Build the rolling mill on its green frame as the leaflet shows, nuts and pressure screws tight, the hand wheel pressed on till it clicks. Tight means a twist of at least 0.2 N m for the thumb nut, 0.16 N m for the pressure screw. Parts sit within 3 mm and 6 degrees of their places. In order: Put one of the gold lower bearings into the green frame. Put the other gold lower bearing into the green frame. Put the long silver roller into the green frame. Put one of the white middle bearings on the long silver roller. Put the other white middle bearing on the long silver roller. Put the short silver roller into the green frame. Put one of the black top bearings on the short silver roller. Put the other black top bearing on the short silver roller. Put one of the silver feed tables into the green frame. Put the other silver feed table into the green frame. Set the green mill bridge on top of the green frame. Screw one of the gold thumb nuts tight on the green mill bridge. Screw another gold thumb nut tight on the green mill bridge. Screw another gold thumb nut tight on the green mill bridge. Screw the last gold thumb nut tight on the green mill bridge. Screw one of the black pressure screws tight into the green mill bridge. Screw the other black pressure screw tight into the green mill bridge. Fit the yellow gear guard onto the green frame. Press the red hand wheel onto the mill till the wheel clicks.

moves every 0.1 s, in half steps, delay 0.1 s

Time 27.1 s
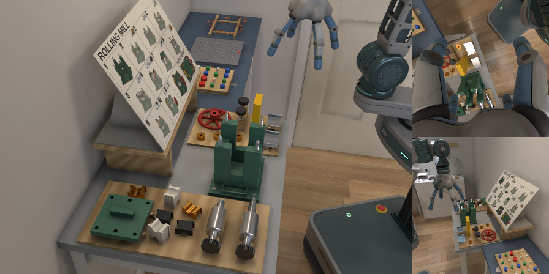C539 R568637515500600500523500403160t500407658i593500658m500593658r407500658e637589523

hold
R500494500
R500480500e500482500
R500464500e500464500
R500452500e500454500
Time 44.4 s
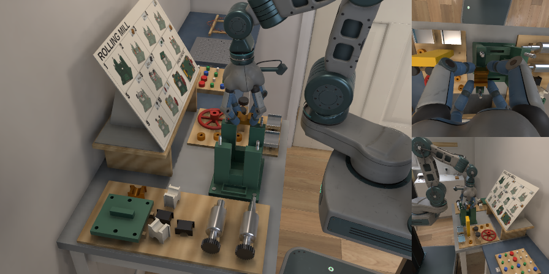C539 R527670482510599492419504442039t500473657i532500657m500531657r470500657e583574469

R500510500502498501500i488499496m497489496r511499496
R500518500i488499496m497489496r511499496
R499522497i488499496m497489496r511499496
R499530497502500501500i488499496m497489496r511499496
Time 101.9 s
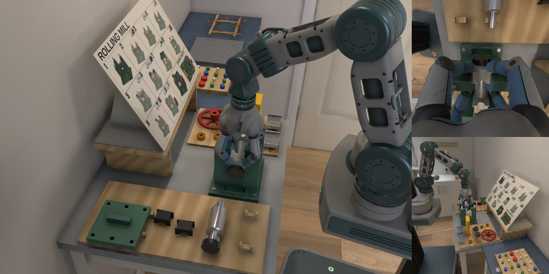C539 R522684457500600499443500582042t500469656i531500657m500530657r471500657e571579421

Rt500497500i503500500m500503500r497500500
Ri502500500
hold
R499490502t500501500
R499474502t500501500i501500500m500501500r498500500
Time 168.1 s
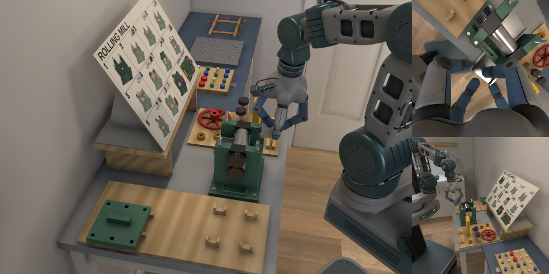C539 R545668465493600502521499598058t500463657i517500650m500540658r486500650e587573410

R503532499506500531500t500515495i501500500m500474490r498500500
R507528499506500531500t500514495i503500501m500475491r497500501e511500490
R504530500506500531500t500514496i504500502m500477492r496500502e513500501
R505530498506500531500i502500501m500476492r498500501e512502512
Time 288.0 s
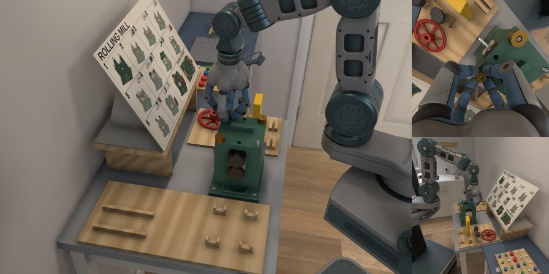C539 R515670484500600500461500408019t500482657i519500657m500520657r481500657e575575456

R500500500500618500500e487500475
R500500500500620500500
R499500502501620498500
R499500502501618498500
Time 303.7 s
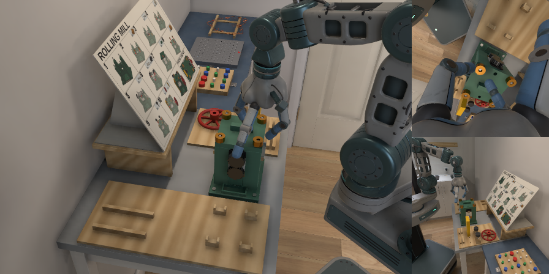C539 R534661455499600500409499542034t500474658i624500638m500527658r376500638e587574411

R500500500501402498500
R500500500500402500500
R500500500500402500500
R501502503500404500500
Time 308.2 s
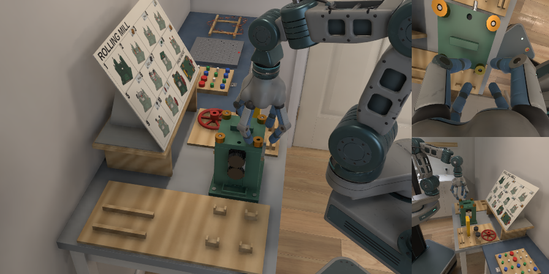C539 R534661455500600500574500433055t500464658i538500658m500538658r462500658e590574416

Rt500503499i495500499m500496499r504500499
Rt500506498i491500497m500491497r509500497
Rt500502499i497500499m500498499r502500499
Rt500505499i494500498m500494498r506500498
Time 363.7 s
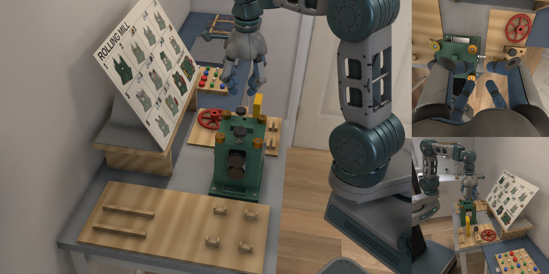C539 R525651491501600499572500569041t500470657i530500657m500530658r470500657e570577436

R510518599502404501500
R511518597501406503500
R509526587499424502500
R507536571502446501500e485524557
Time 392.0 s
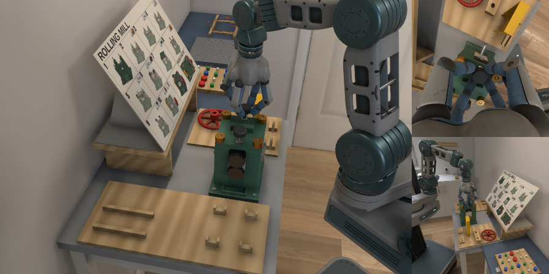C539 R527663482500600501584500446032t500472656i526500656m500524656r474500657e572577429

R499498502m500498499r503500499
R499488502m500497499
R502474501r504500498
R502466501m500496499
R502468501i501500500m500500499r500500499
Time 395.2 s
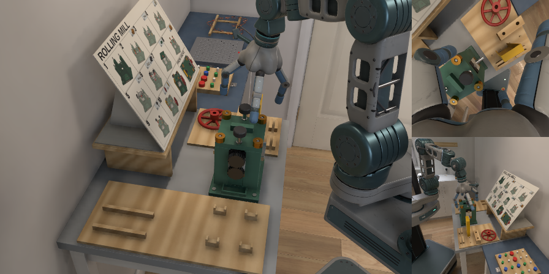C539 R532660491483598505598517504126t500429657i624500638m500574657r376500638e577575429

R522516547530408522500t500512500m500488500
R523514546534410522500t500512500m500488500
R523514546539410520500t500512500m500488500
R524516548544414520500t500512500m500488500e516510542
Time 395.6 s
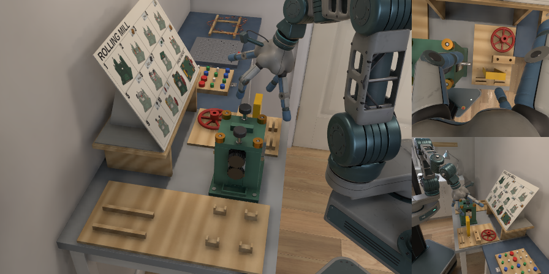C539 R536663501463592509569521569096t500445657i624500638m500560657r376500638e580575433

R523520550546420519500t500505500m500488500
R521528540537438515500t500505500m500494500
R512540527521468507500m500495500
R504538511508488501500m500497500
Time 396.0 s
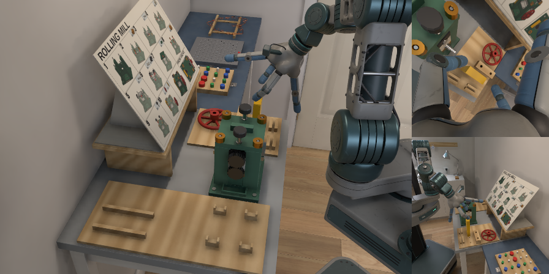C539 R540668511447584511524502597076t500454657i624500638m500549658r376500638e583577444

Rt500508498i498500502m500486497r502500502
R503504499t500504499i499500500m500494499r501500500
Rt500498500m500501500r500500499
Ri501500499m500505501r499500499
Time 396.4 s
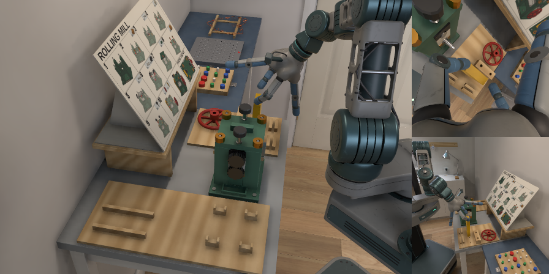C539 R540671511447584511521500598061t500460656i623500639m500540656r377500639e584579447

R500502500t500497501
R500512500
R500522500500502500500
R500526500
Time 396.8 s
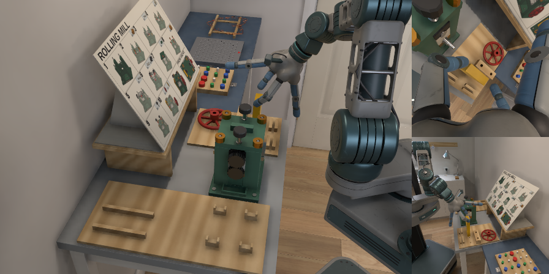C539 R540672511447584511521500598070t500456657i624500638m500544657r376500638e584579448

R502526501
R502524501
R500520500
R500510500
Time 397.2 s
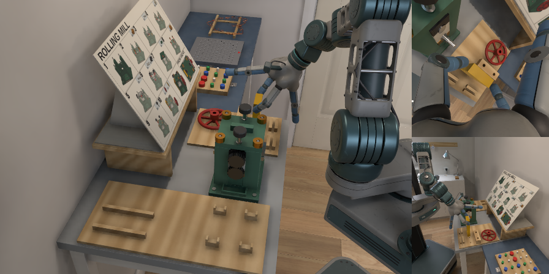C539 R541678511447584512522500598070t500456657i624500638m500544657r376500638e584580450

hold
hold
R500500500t500505500m500496500
hold
Rt500505500m500496500
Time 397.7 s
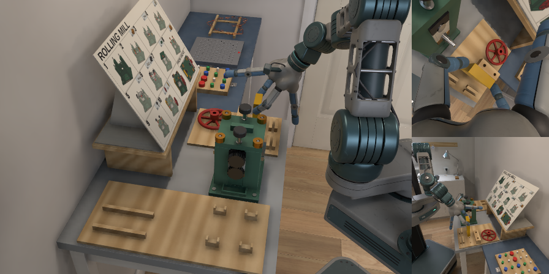C539 R541679511447584512522500598065t500458657i624500638m500543657r376500638e584580451

Rt500505500m500496500
Rt500505500m500496500
Rt500505500m500496500
Rt500501500m500500501
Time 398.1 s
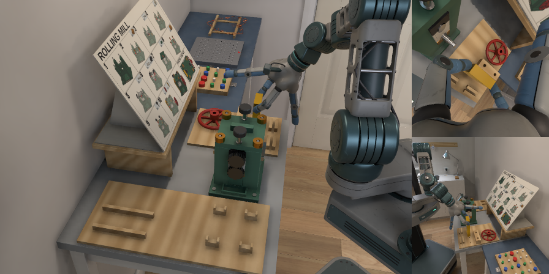C539 R541679511447584512522500598055t500464658i624500638m500539657r376500638e584580451

Rt500508497i499500501m500486496r503500503
Rt500517493i495500504m500472489r507500506
Rt500523489i493500506m500464482
Rt500522490i493500506r507500505
Rt500522490i493500505m500463482r507500505
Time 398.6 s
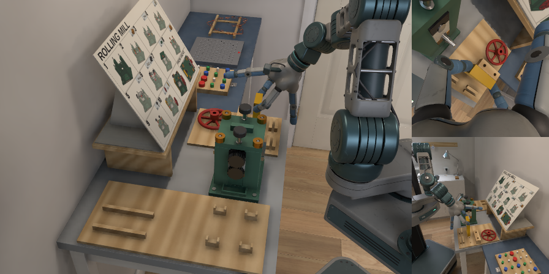C539 R541679511447584512522500598052t500466657i621500641m500537657r380500642e584580451

Rt500522491i493500505r507500505
Ri493500505r507500505
Ri493500505r507500505
Ri493500505r507500504
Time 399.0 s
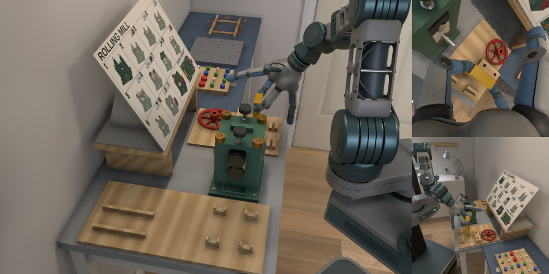C539 R541679511447584512522500598051t500467656i612500648m500537657r389500648e584580451

Ri494500504r507500504
R500498500i497500501r506500504
R500490500i500500499r506500503
R500480500i499500500r504500502
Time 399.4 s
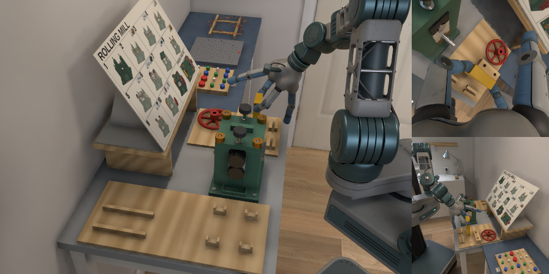C539 R541679511447584512522500598051t500467656i604500653m500537657r397500653e584580451

R500474500i495500502r501500500
R500474500i493500503r502500500
R500484500
hold
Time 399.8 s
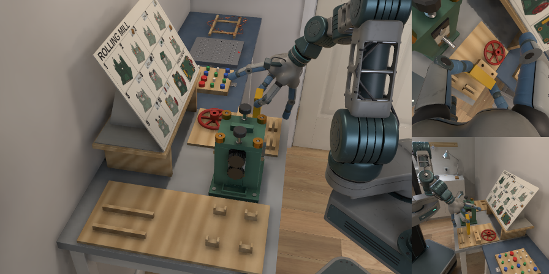C539 R540675511447584512522500598051t500467656i601500654m500537657r401500655e584579448

hold
hold
R501480492500504496500
R505454480498508490500
R505424465495514482500
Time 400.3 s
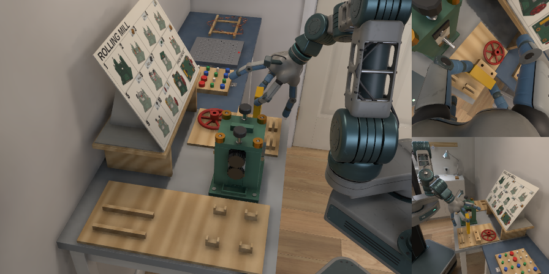C539 R541674511447584512522500597051t500467656i598500655m500537657r403500655e583578446

R505406454491520476500
R506396443490526474500
R506398434488534473500
R504404423488542473500
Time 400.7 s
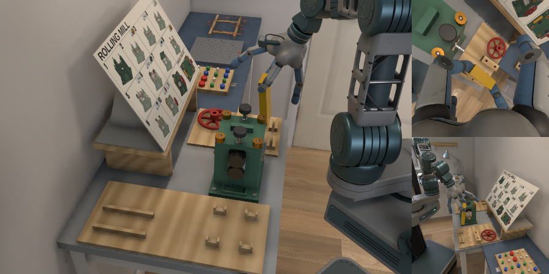C539 R542657503461591514534501594051t500467656i598500655m500537657r403500655e582574428

R502414413487548475500
R496430402488552479500
R491448393490556484500
R484470385495560491500
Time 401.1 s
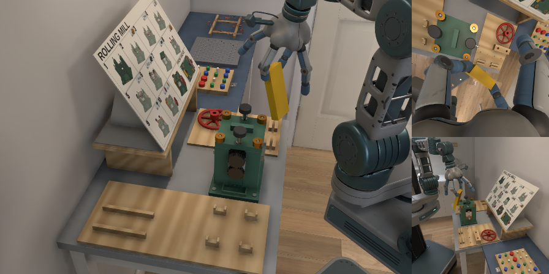C539 R543637484485598514566499575051t500467656i598500655m500537657r403500655e586574411

R477494380502564496500
R470524383511564500500
R460550394520564500500
R453570411530560501500
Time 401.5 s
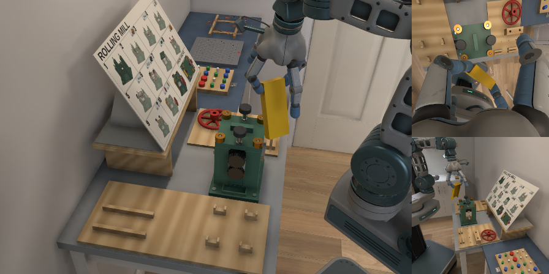C539 R539635460494598520592498538051t500467656i598500655m500537657r403500655e596574401

R446584430539556502500e440510477
R440594449544548500500t500521492m500462481r500500501
R438602463545540498500
R440604482543528497500
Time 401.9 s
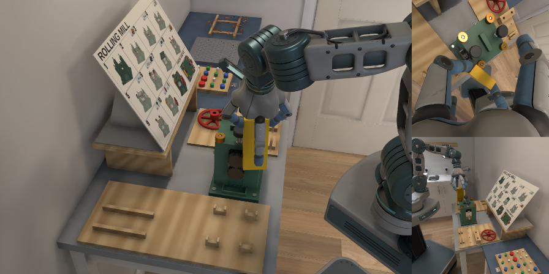C539 R530649446505591541600494500051t500467656i598500655m500537657r403500655e584576397

R452598494537518497500
R470578504526508496500
R485558509515502496500
R497530507508500497500
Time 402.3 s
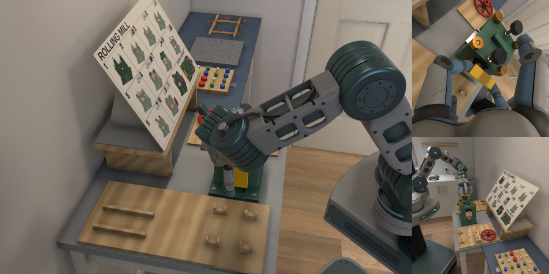C539 R518671443518574564598495479051t500466657i598500655m500536657r402500656e560588391

hold
R500500500
hold
hold
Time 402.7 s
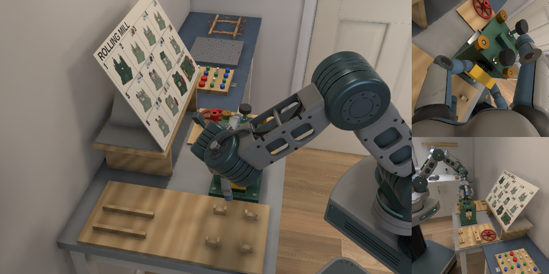C539 R518675444519572567597494478051t500466657i598500655m500536657r402500656e557591390

R498502499498500499500
hold
R498504499
R501508498
hold
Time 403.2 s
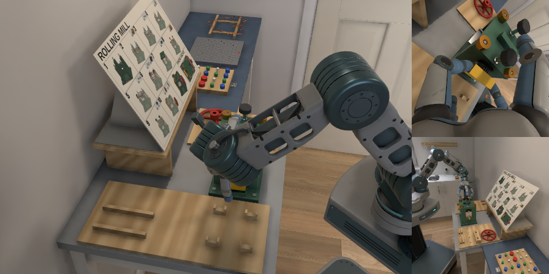C539 R517675444519572566597494478051t500466657i598500655m500536657r402500656e556591391

R500504500
R498502499
R497502497
R498500495499500502500
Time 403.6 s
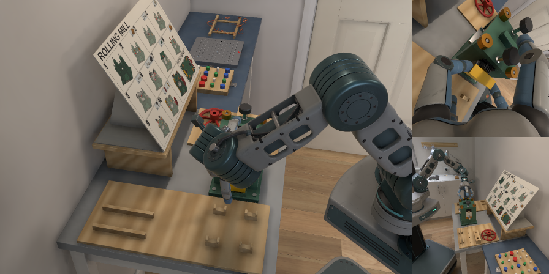C539 R517677444519572566597494479051t500466657i598500655m500536657r402500656e556592390

hold
R503500499500500504500
R504500500499500506500
R508500501497500507500
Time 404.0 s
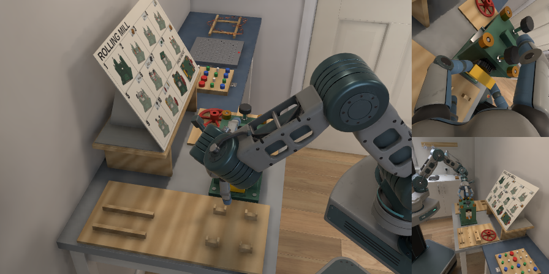C539 R517677443518573566598495478051t500466657i598500655m500536657r402500656e556591390

R508498506495498506500
R507498510491498505500
R506498511489498504500
R503498512488500503500
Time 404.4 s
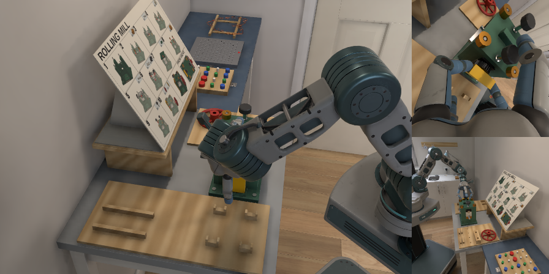C539 R519677444515576564598498479051t500466657i598500655m500536657r402500656e561589391

R503498512488502503500
R502498514488502503500
R502498514488502503500
R504502515488500501500
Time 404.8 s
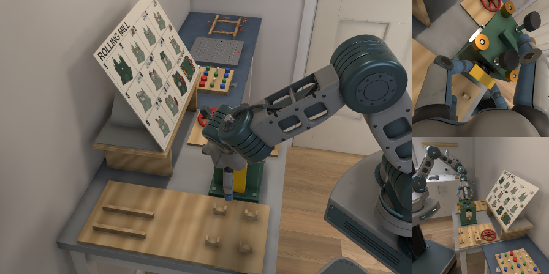C539 R519677447513581557598499479051t500466657i598500655m500536657r402500656e564586395

R503504512490500502500
R503502508
hold
hold
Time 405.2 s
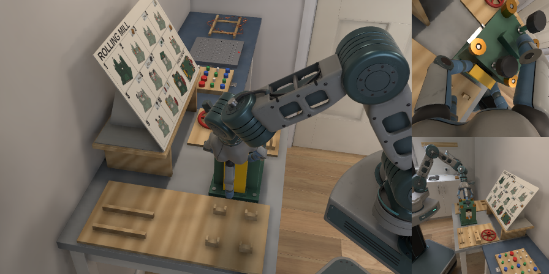C539 R520677449512585551598499478051t500466657i598500655m500536657r402500656e566584398

hold
R499506502
R499510502
R501508503501500498500
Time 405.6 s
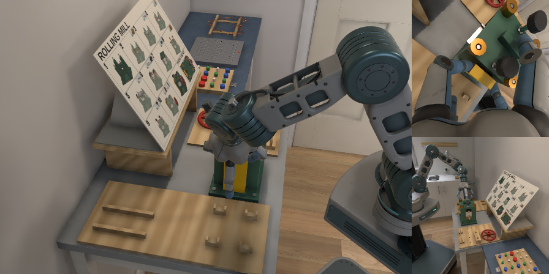C539 R520678449512585551598499479051t500466657i598500655m500536657r402500656e565584398

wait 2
R500502500t500516494m500471487
Rt500506499m500490497
Rt500499500m500501500
Rt500497500m500503500
Rt500495500m500504500
Rt500490500i512500494m500508500r487500493
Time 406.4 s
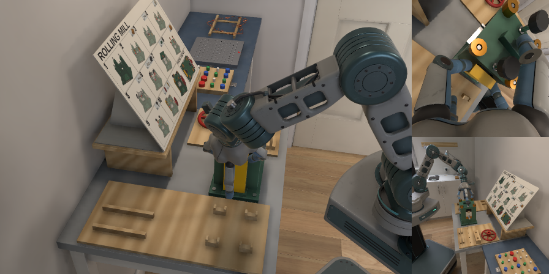C539 R520679449513585552598498479056t500464657i598500655m500539657r402500656e565585398

Ri515500492m500506500r482500489
Rt500495500i518500489r482500488
R500498500i514500490m500501500r485500489
R499486493i511500491r490500492
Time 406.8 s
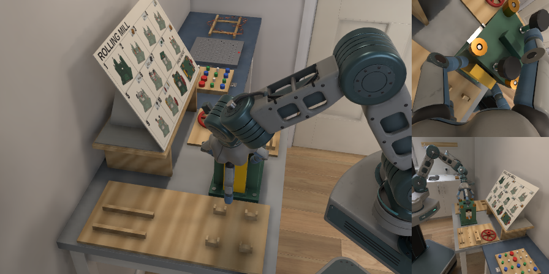C539 R520679449513585552598498479072t500454657i612500648m500545657r387500647e564585399

R498468486i508500494
R496446479r497500497
R495432478r498500498
R495436482500500500500i501500499
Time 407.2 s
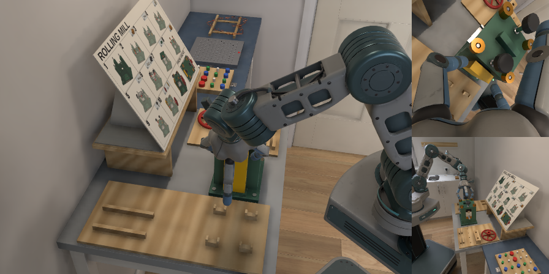C539 R519672447513585552598498479072t500454657i623500639m500546657r377500640e567583397

R497452488
R499474493
hold
R500498500
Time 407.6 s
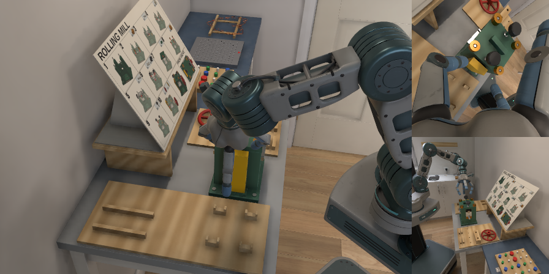C539 R518662443512585552598499479072t500454657i624500638m500546657r376500638e569581396

hold
hold
hold
R499492502495500502500
R501484503488500503500
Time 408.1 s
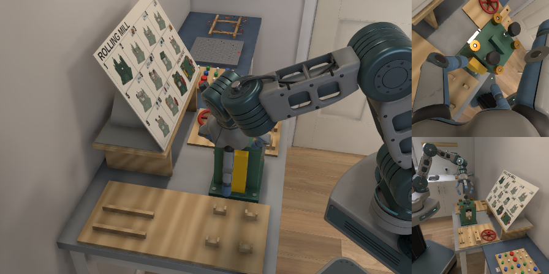C539 R518662443512585552598498479072t500454657i624500638m500546657r376500638e569581396

R502480505475500506500
R500482504465500509500
R500482504461500509500
R500480504458500510500
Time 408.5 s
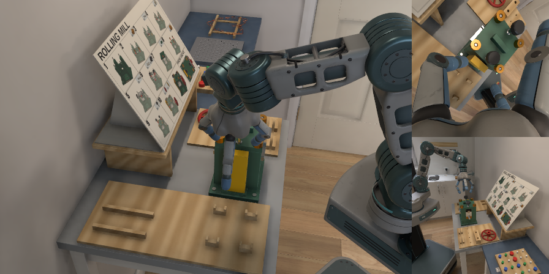C539 R518658444509592538598499479072t500454657i624500638m500546657r376500638e574578400

R502480505458500510500
R502482505461500509500
R501486503468500508500
R502490501478500505500
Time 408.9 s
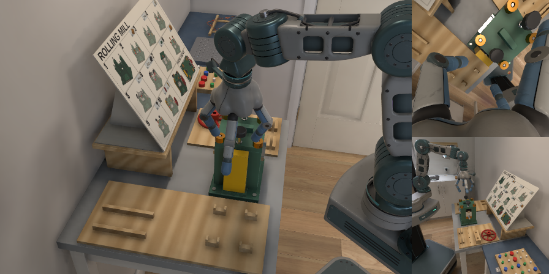C539 R518655444503599511598500479072t500454657i624500638m500546657r376500638e579576406

R504494502488500503500
hold
hold
hold
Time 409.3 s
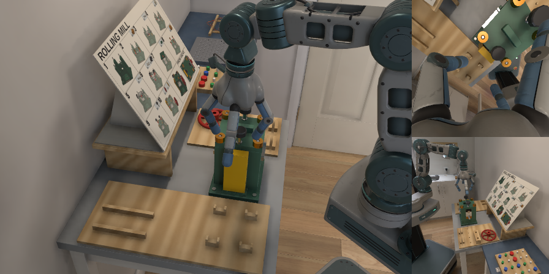C539 R518653443500600501598500480072t500454657i624500638m500546657r376500638e580576409

B500500497
B500500491
B501500482
B502500473
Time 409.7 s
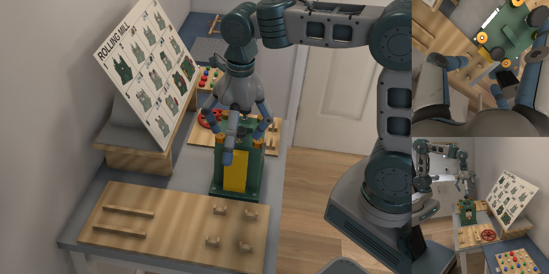C539 R519653445500600500598500479072t500454657i624500638m500546657r376500638e580576409

R499500502 B502500464
B502500456
R501500503 B503500449
B503500443
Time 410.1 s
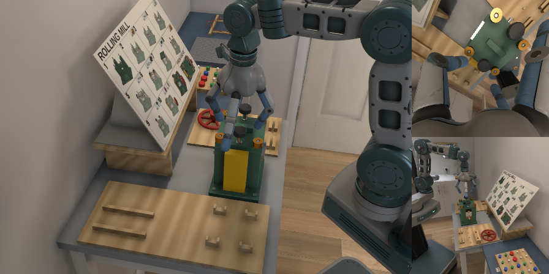C539 R521653457500600500595500469072t500454657i624500638m500546657r376500638e579576415

B504500437
B504500431
B504500426
B504500422
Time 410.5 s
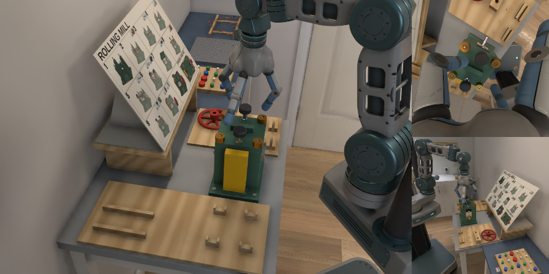C539 R529654478500600500587500451072t500454657i624500638m500546657r376500638e578576427

B505500421
B505500419
B505500418
B505500418
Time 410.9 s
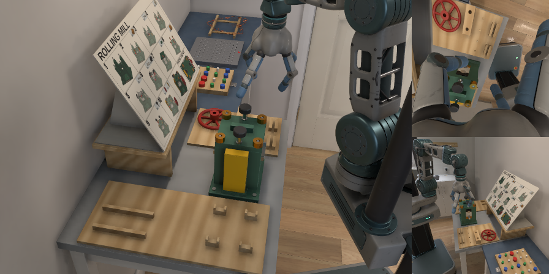C539 R545654503500600500573500432072t500454657i624500638m500546657r376500638e580576441

B505500420
B505500423
B505500427
B504500431
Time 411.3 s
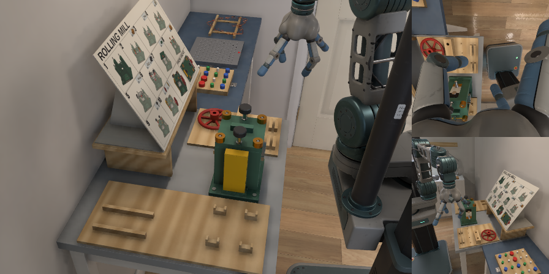C539 R567654523500600500555500416072t500454657i624500638m500546657r376500638e586576454

B504500437
B503500444
B503500451
B503500459
